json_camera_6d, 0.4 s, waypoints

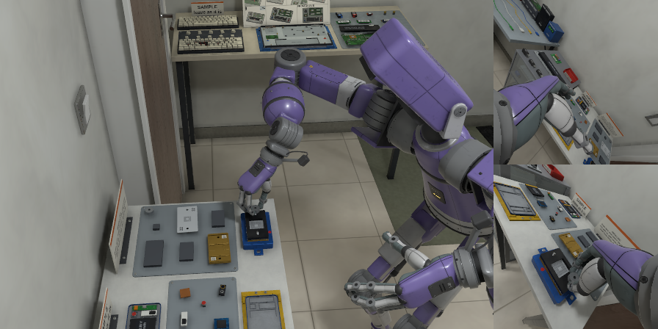R 24 115 1402, 1 78 63, -83 35 -43, 15, tips 16 32 125, 24 62 125, 7 62 125, -10 43 56. L 212 169 883, -65 -19 74, 62 -70 37, 96, tips 15 12 123, 21 -106 124, 4 -106 125, -13 -107 122. Base. Camera 1029, -1 -78 -63
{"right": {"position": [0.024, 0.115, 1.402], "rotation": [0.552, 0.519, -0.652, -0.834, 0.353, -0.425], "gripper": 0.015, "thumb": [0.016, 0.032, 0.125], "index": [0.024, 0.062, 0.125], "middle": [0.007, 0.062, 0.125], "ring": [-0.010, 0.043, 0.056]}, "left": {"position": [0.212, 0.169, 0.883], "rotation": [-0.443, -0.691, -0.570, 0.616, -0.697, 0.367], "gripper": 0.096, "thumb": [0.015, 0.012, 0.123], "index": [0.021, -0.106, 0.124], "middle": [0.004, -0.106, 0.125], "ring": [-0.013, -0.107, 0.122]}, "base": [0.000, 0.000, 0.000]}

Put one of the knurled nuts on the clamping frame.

{"right": {"position": [0.024, 0.118, 1.405], "rotation": [0.551, 0.521, -0.652, -0.835, 0.352, -0.424], "gripper": 0.000, "thumb": [0.017, 0.049, 0.119], "index": [0.022, 0.053, 0.122], "middle": [0.006, 0.053, 0.121], "ring": [-0.010, 0.043, 0.056]}, "left": {"position": [0.212, 0.169, 0.883], "rotation": [-0.443, -0.691, -0.570, 0.616, -0.697, 0.367], "gripper": 0.096, "thumb": [0.015, 0.012, 0.123], "index": [0.021, -0.106, 0.124], "middle": [0.004, -0.106, 0.125], "ring": [-0.013, -0.107, 0.122]}, "base": [0.000, 0.000, 0.000]}
